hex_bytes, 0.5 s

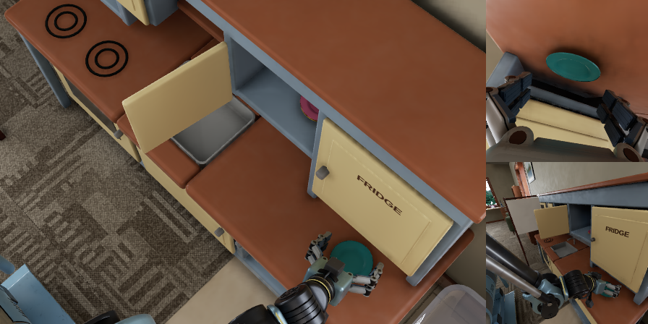R 195 1406 411, 51 60 61, -81 11 58, 120. Camera 1461, -3 91 42, 100 4 0

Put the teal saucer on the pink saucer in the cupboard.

81E7E285F80881D954000
